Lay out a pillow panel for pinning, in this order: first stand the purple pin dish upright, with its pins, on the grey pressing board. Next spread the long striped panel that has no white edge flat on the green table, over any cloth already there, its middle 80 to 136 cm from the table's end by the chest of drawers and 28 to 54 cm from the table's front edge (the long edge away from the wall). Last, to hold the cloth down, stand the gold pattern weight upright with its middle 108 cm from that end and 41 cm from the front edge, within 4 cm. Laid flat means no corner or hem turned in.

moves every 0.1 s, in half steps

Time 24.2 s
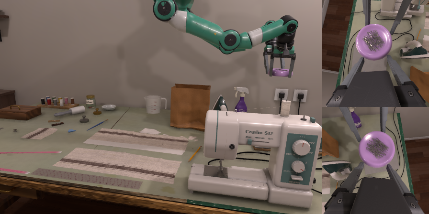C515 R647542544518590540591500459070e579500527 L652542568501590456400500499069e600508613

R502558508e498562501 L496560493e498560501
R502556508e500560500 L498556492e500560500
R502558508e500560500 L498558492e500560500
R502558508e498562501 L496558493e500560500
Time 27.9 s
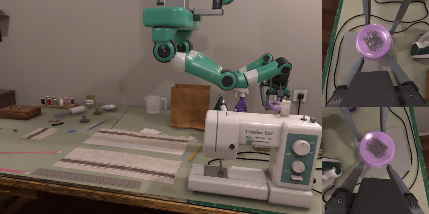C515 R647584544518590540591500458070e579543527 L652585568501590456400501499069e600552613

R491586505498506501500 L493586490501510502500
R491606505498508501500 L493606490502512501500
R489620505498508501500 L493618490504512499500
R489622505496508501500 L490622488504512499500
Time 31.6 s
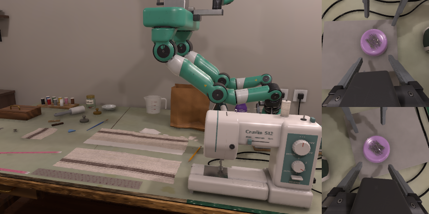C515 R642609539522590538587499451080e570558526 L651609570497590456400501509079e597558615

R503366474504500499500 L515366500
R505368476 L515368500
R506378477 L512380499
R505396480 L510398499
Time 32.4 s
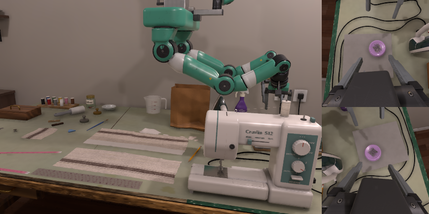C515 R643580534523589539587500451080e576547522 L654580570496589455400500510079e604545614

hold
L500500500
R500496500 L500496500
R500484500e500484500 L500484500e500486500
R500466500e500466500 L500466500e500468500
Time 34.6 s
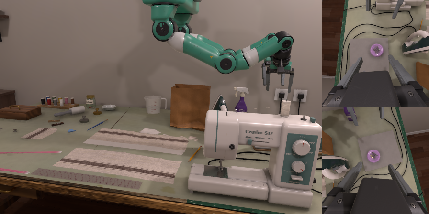C515 R642556535522589540588500452080e575524522 L653557571496589455400500509079e603522615

B485491526
B481488533
B477486540
B473483547
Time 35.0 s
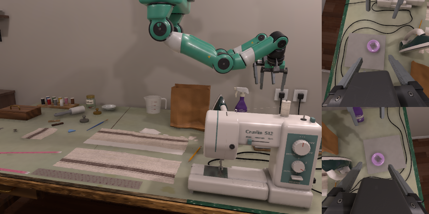C515 R637557545518589542592500461080e573524524 L644557582501589455400500498079e592522619

B470481553
B467479558
R500500500 B464477563
B461474569
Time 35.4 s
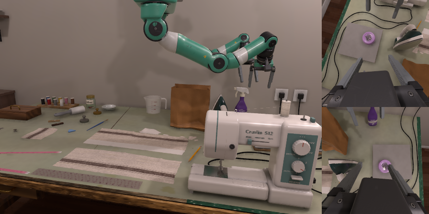C515 R627557560510589544597500478080e567524528 L627557598509589456402500481079e570522625

B458472574
B456471577
B455470580
B454468583
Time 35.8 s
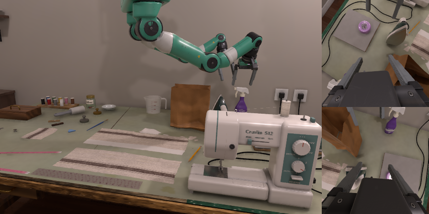C515 R612557574501589545600500497080e558524532 L605557611517589458407500462079e540522627

B452467586
B451466588
B450466589
B450466590
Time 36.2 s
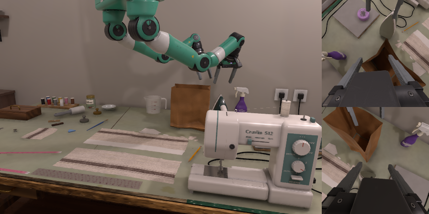C515 R589557587490589544598500522080e548524534 L573557622527589464420500440079e507522621

B450466589
B451466588
B452467587
B453468586
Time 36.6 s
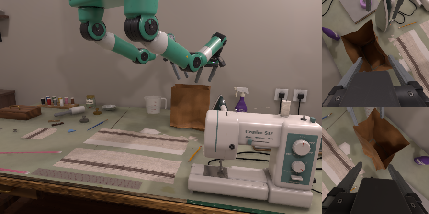C515 R560557596478589539587500548080e537524533 L535557624536589473440500420079e475522607

L500500500500500500500 B454469583
B455470579
B457471576
B459473572
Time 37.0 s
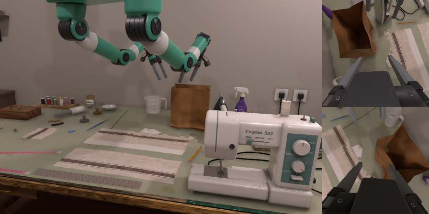C515 R537557596470589534574500567080e528524529 L506557618541589482459500409079e451523588

B462475567
B465477562
B468479556
B471482550
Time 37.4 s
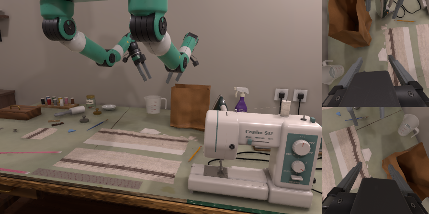C515 R519557593465589528562500579080e521524525 L485557609544589489476500403079e435523569

B475485544
B479487538
B483489531
B486492523
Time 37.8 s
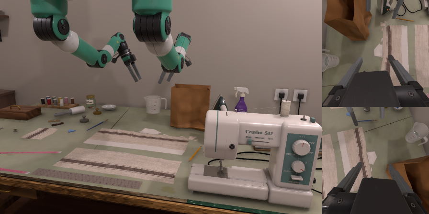C515 R508557589462589524553500585080e518524522 L473557602545589494486500401079e427523556

B490495516
B495497508
hold
hold
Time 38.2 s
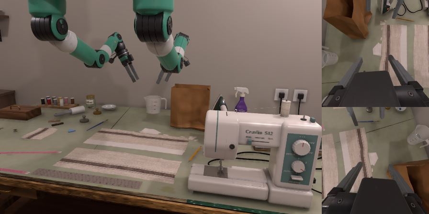C515 R507556589461589524552500586080e517524521 L471557601545589495488500401079e425522552

hold
hold
hold
R512520490499498498500 L479520500
R527542478501496498494 L458544498502502501494
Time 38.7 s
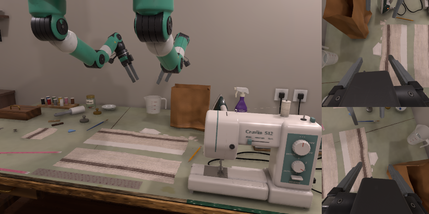C515 R507557589461589523551500586080e517524521 L470557601545589495488500401079e425523552

R541568461501496496500 L430572495503502503500
R550584448501494496490 L412588490504502505490
R553592437500492494500 L401596483504502505500
R553596431500492494496 L397600474504502505496
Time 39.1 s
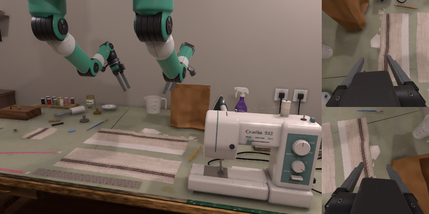C515 R515571580463590523548498588066e519533515 L455571599543590496486502401065e418532548

R551596423500492494500 L396600465503504503500
R546596420498492494496 L398600457503504503496
R542592415498490494500 L400596450503504503500
R536590410498490494496 L402594441504504505496
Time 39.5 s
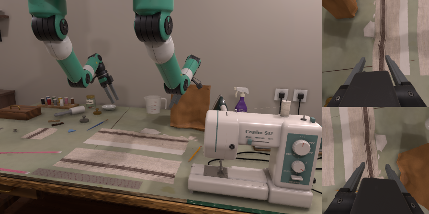C515 R522586567465591521544497590058e521544504 L439587593541591497484504401057e409544539

R532588403501490496500 L405590432
R525586399501490496495 L407588423502504506496
R519584394499490496500 L413584415501504504500
R514580392499490496496 L419580407501506504495
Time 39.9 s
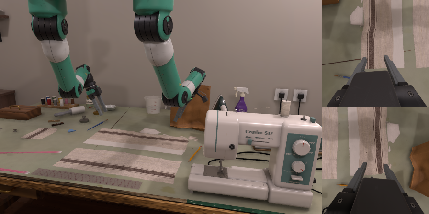C515 R526600551466592519538495592049e519554491 L424601580539592497482505402048e403554526

R507576388499490496500 L425576399
R500572384499490496495 L433572390501506504495
R492568379499488498500 L439566382
R485564377499488498495 L447560376501506502495
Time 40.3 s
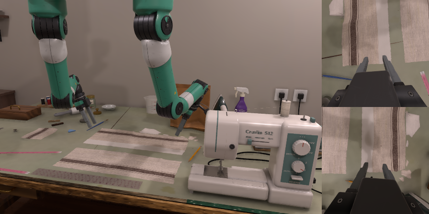C515 R527612532466592517533495594039e514561476 L413613563538592497479505402038e400562509

R477558378499488498500 L459552372500506500500
R470552382499488498497 L468544374500506500500
R468540397499488498500 L478534388500506500500
R472530417498490501500 L488524408
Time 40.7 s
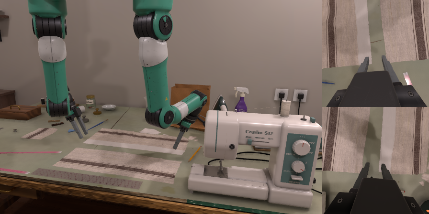C515 R522620513466593515527494596036e504565462 L408620543538592496476506403038e403565491

R481516447 L495514441
R488508474 L500506471498502501497
hold
R498500501500500500500
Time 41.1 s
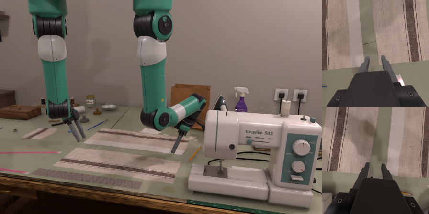C515 R520621509465593514525495597036e501565458 L407621538538592495475505403035e405565485

R500500500
hold
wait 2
R499510484498500501500 L496512487499502502500
R499522467494502502500 L493524475495502504500
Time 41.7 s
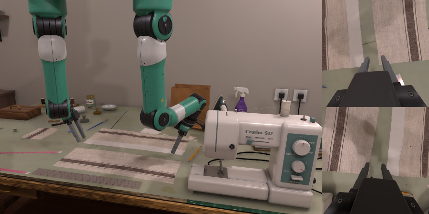C515 R520621508465593514525495597036e500565458 L407621537538592495475505403035e405565485

R496532451492504502500 L489534463493502504500
R496534449492504502500 L491536463492502502500
R496534457 L493536469494502502500
R499534467 L495534476
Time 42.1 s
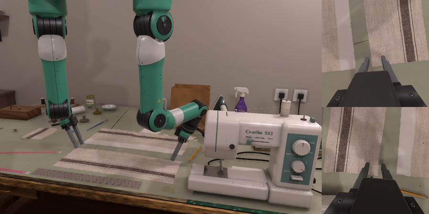C515 R519627500464593511527499596036e498565455 L406628531536593491474501404035e406565483

R498532480498500499500 L498530486
R501528487 L500524492
R501520496 L499516498
R500510500500500500493 L500510500501500502493
